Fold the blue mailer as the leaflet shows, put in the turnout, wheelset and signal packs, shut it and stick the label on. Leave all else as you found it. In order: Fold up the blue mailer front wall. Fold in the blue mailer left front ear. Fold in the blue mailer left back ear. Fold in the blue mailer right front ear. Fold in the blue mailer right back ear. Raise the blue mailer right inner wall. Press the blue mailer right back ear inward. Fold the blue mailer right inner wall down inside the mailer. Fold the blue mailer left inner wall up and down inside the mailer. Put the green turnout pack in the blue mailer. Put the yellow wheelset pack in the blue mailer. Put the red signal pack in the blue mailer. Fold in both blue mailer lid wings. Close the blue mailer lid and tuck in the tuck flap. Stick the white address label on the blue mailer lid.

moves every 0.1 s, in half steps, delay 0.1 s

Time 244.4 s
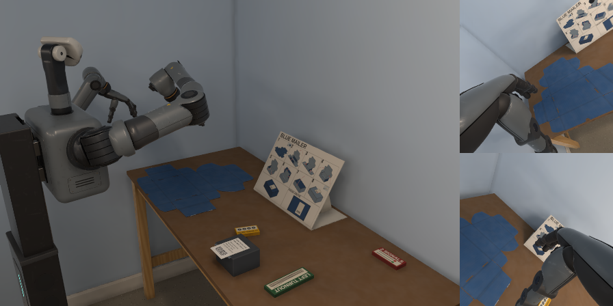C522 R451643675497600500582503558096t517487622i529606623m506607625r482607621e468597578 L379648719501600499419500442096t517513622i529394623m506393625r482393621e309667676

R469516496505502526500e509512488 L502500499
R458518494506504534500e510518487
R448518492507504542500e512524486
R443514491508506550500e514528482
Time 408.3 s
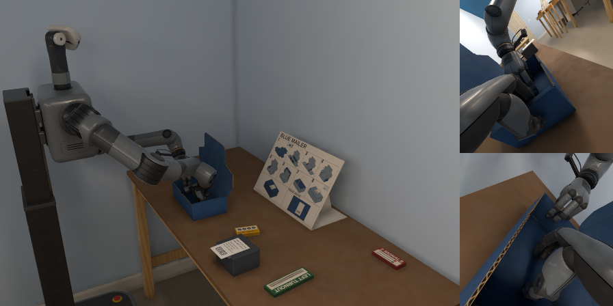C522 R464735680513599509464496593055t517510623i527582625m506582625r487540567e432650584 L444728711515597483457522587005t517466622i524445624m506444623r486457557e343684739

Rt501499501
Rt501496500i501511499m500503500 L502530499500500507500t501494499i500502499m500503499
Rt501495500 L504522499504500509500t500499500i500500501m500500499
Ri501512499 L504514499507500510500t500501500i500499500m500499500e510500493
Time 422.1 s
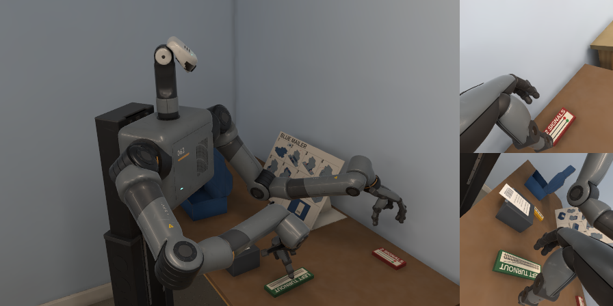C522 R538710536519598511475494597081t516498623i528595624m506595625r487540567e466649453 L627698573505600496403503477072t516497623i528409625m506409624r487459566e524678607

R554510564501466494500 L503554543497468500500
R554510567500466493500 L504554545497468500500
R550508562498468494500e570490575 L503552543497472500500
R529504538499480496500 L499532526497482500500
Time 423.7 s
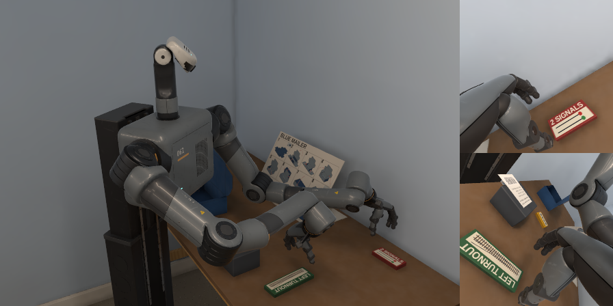C522 R551713554521596517446497584081t516498623i528595624m506595625r487540567e488650475 L628713584507600494414503450072t516497623i528409625m506409624r487459566e520681607

R452586474t501519501i499490501m500491500r500500498 L525580453t500498500i500502500
R468586482500498500500t500501500i500498500m500499500r500500499 L516580465
R481568492t501512500i499493501m500493500r500500498 L508566484
R493540500t500493499i500503500m500502500r500500501 L503542498
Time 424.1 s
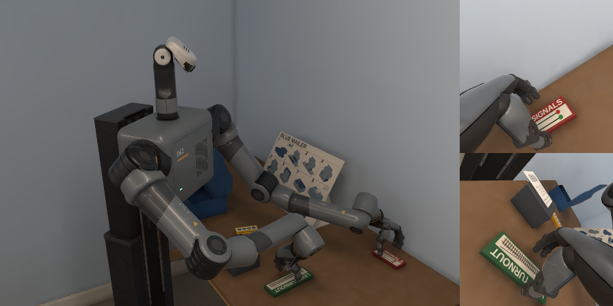C522 R542731549520596517445496584065t517508624i527588625m506590625r487540566e481657473 L633730575506600494413502450067t516494623i527411625m506411624r487459566e525677601

R498524501 L500526503
R500516500 L500516500
L499508498
hold
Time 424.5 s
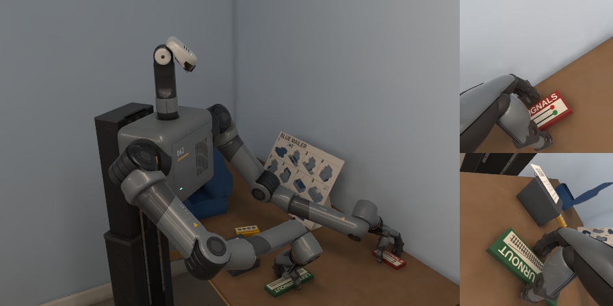C522 R542735550520596517445497584071t517503624i528590625m506591625r487540567e481660475 L633735576506600494413503450067t516495623i527411625m506411624r487459566e525677600

R500504500
hold
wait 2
Ri500501499 L502500499
L500500497
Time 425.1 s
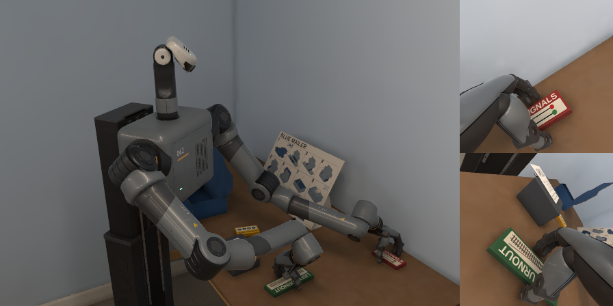C522 R542735550520596518445496584071t517503624i528590625m506591625r487540567e481660475 L633735575507600494413503450067t516495623i527411625m506411624r487459566e525677600

hold
hold
hold
Rt500505500i499493501m500495500 Lt500494500i499505500m500505500
hold
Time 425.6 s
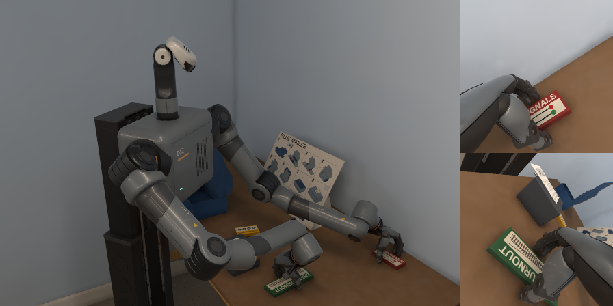C522 R542736550520596517445496584072t517503624i528591624m506591625r487540567e481660475 L633735575507600494413503450067t516495623i527411625m506411624r487459566e525677600

Rt500505500m500495500 Li499505500m500505500
Rt500505500m500495500 Lt500495500i500505500m500505500
Rt500505500m500495500 Lt500495500i500505500m500505500
Ri500499500m500495500 Li500505500m500505500
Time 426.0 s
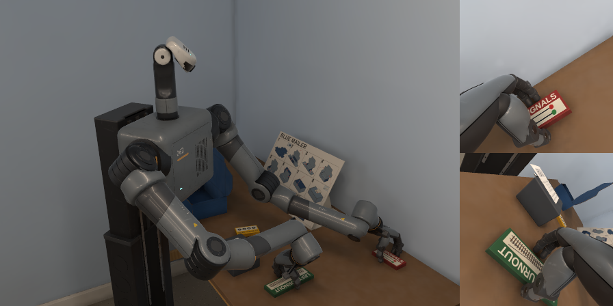C522 R542735550520596518445496584063t517508624i527588625m506585625r487540567e481660475 L633735575507600494413503450055t516489623i527417625m506417625r487459566e525677600

Rt500504500m500495500 Lt500496500i500505500m500505500
Rt500504500m500495500 Lt500501500i500505500m500505500
Rt500499500i500499500m500499500 Lt500499500i500501500m500501500
Rt500503500i500497500m500499499 Lt501494500i500501500m500501500r500500499
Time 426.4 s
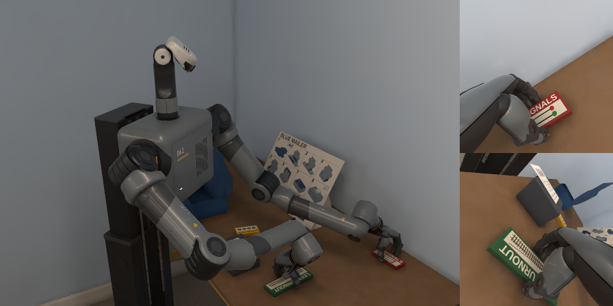C522 R542735550520596518445496584057t517511624i527589625m506580625r487540567e481660475 L633735575507600494413503450047t516486623i526423625m506422625r487459566e525677600

Rt500508500i500495500m500497499r500500497 Lt501489499i500502499m500502499r500500497
Rt501511499i500494500m500495499 L500500500t501488499i500504500m500503499
Rr500500497 Lt501489499i500506500m500506499r500500497
Rt501510499i499493500m500493499r500500497 Lr500500497
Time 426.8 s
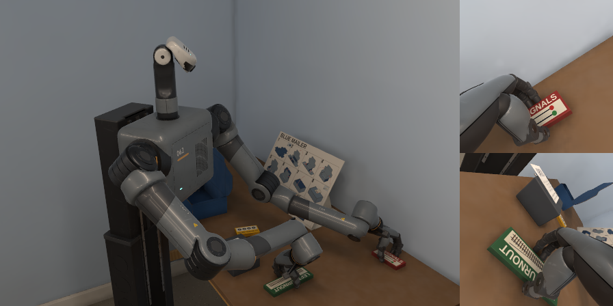C522 R542735550520596517445496584055t517513624i527587624m506580625r487540564e481660475 L633735575507600494413503450046t517484623i526422624m506422625r487459564e525677600

Rm500491498r500500497
Rt500509499r500500497 Li500506499r500500497
hold
R500500497t500510499r500500497 L497478500r500499497
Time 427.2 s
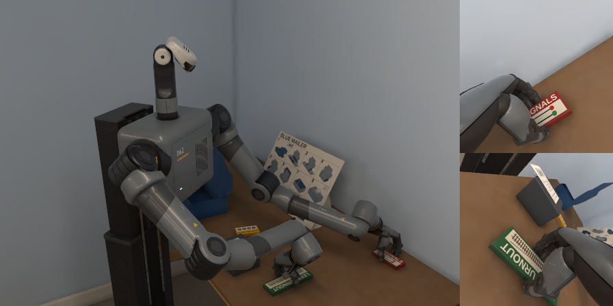C522 R542735550520596518445496584052t517514623i527585624m506580625r487540561e481660475 L633735575507600494413503450045t517484623i526423625m506423625r487459561e525677600

R500498497 L494436499500502500500
R500494497 L490406500500506500500
R500488500i500499500m500490498r500501499 L487396500500514500500t500489499r500499498e493508523
R503484498500508500500 L483396501503522500500
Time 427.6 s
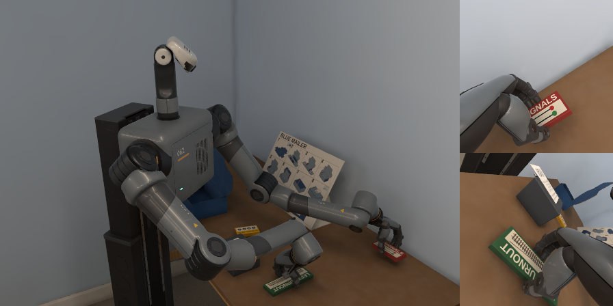C522 R542735550520597517445496584050t517514623i527582624m506580625r487540558e481660474 L632724575507600494413503452045t517484624i526423625m506423625r487458558e523678601

R507482490500524500500e489490476 L478398501503528500500
R509480486500534500500t499510499r500501499 L473402501501530502500
R509478483500538500500 L467402500501530502500
R511478484500538500500 L463402498503532500500
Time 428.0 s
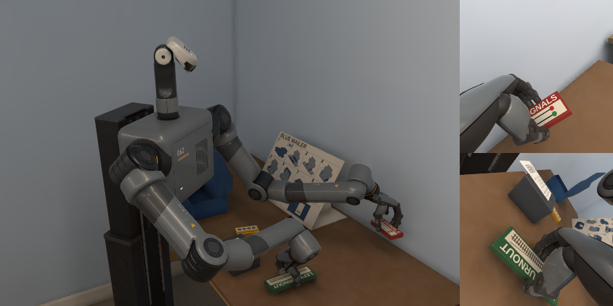C522 R544731548522597514458497591051t517514623i527582624m506580625r487541557e478658470 L627702575506600494405504469045t516485624i526423625m506423625r486457556e522680607

R511480484502538499500 L460404500503532500500
R509482486502538499500 L457408503502530503500
R510480487499538498500 L456408501502530503500
R512480486499538498500 L454406500503532500500
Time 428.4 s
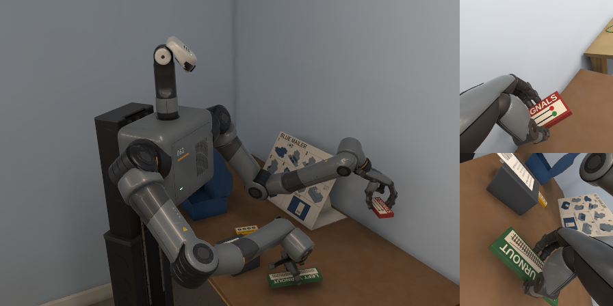C522 R546727544525597507486496599051t517514623i527582624m506580625r487542557e473658464 L619681576504600494400504491045t516485624i526423625m506423625r486457556e522679610

R511480484500538500500 L454406500503532500500
R511480484500538500500 L457406500501530502500e530478507
R511480484500538500500 L460404500501530502500
R512480486500538500500 L471426502501524502500
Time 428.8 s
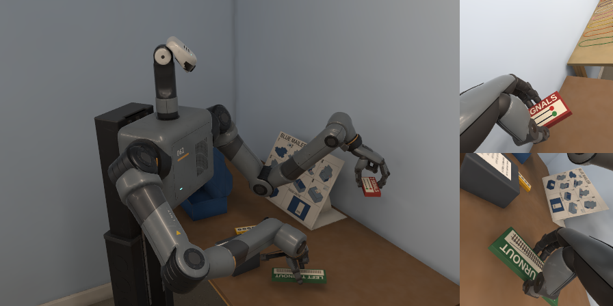C522 R549723540526597500514497599051t517514623i527582624m506580625r487542557e468659461 L609661576503600495401504514045t516485624i526423625m506423625r486457556e527676612

R513480485499538498500 L487462500501512502500
R513482485499538498500
R512480486500538497500
R512480486502538499500 Lt502489499
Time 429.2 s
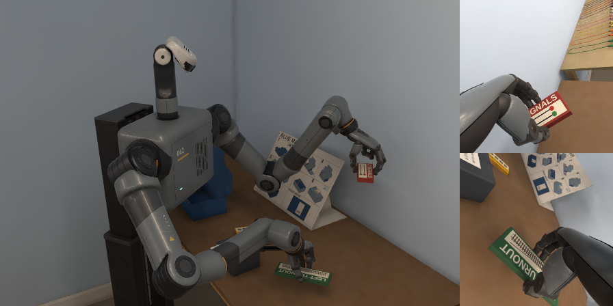C522 R551718537525597492541497591051t517514623i527582624m506580625r487542557e463663462 L605652576502600496403503525045t516485624i526423625m506423625r486457556e531673611

R512480486500538500500
R512480486499538498500
R513478485499538498500
R513480485500536500500
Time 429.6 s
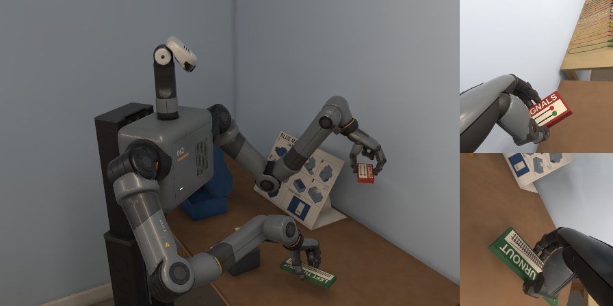C522 R554714533522597486566496575051t517514623i527582624m506580625r487542557e459669465 L605652576502600496403503524045t517485624i526423625m506423625r486457556e531673611

R512480483500536500500
R511480484499538498500
R512480486499538498500
R513480485499538498500
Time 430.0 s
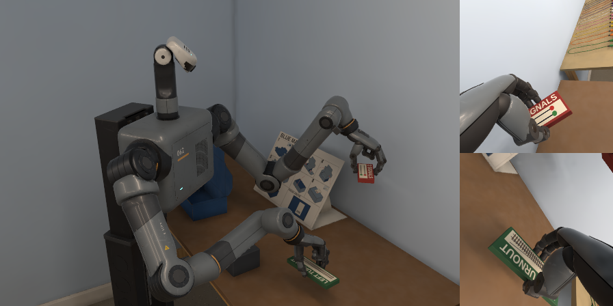C522 R557710530517597481584496554051t517514623i527582624m506580625r487542557e458673470 L605652576502600496403503524045t517485624i526423625m506423625r486457556e531673611

R513478485500538500500
R513478485500538500500
R513480485497536500500
R510484487497528500500
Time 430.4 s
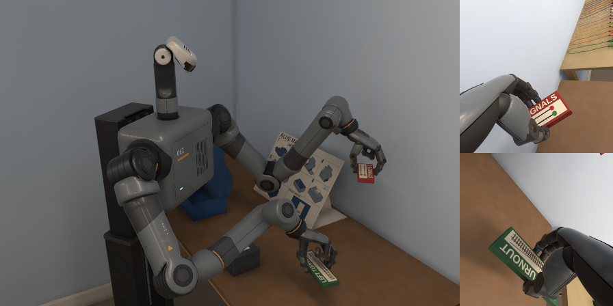C522 R559705526511597477596496528051t517514623i527582624m506580625r487542557e461676476 L605652576502600496403503524045t517485624i526423625m506423625r486457556e531673611

R504492495500514500500
R500498500
hold
hold
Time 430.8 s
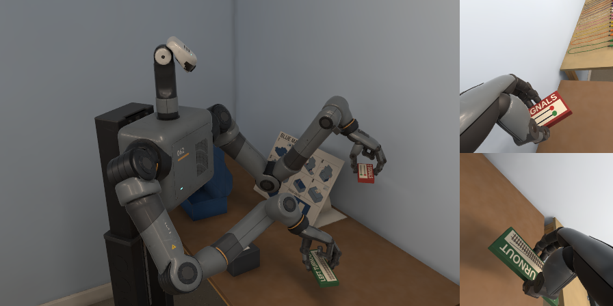C522 R561703524507597475599497515051t517514623i527582624m506580625r487542557e463677479 L605652576502600496403503524045t517485624i526423625m506423625r486457556e531673611

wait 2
R499500498
hold
R499498498
hold
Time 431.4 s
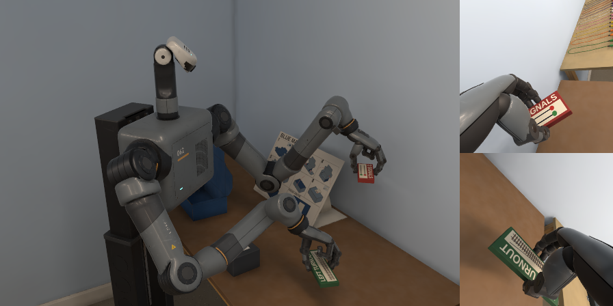C522 R561704524507597475599497516051t517514623i527582624m506580625r487542557e462677479 L605652576502600496403503524045t517485624i526423625m506423625r486457556e531673611

hold
R500500500
B495500499
B486500498
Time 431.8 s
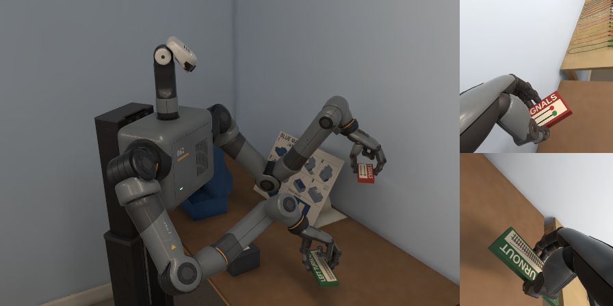C522 R561703524507597475599497516051t517514623i527582624m506580625r487542557e462677479 L605652576502600496403503524045t517485624i526423625m506423625r486457556e531673611

B476500497
B466500496
B457500495
Lt500489499 B449500494
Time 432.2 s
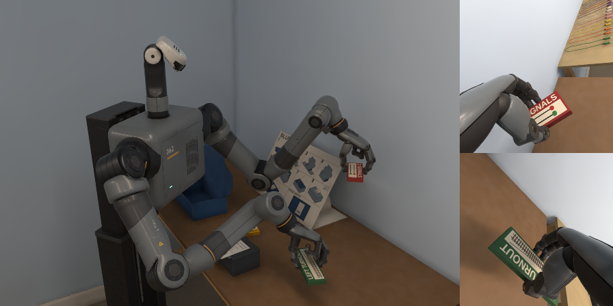C522 R550704528507597475599497515051t517514623i527582624m506580625r487542557e454677483 L595652580502600496403503525045t517485624i526423625m506423625r486457556e523673615

B443500493
B438501493
B435501492
B432501494
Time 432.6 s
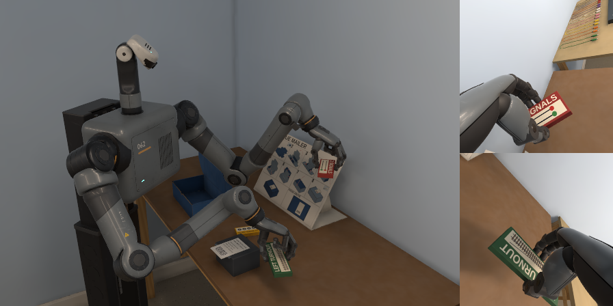C522 R527704538506597475599497513051t517514623i527582624m506580625r487542557e431677494 L573652588502600496404503527045t516485624i526423625m506423625r486457556e503673625

B431500495
B432500494
B434501493
Ri501500500m500491499r500501500 B437501492
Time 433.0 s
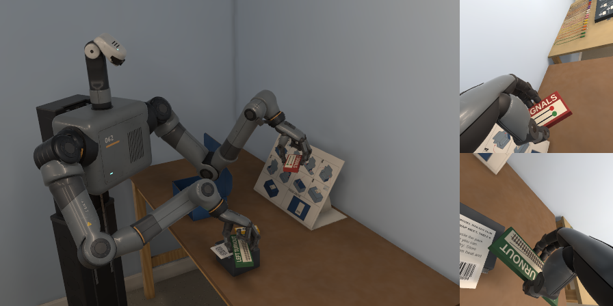C522 R500703550506597475599497511051t517514623i527582624m506580625r487542557e403677508 L547652600502600496404503529045t516485624i526423625m506423625r486457556e477673637

Ri501500500 B443500495
Ri501500500 B450500497
Ri500497500 B457500496
B465500495
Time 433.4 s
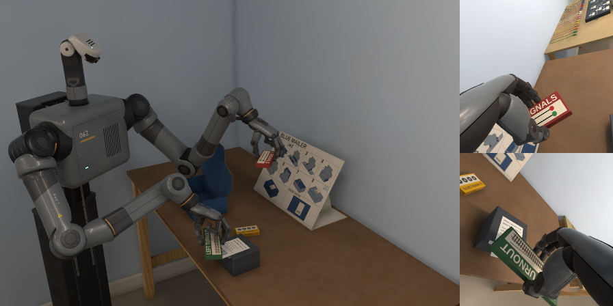C522 R478703560506597475599496509051t516514623i527582624m506580625r486543557e380677520 L526651609502600495405503531045t516485624i526423625m506423625r486457556e456673648

B475500497
B485500498
B494500500
B499500505
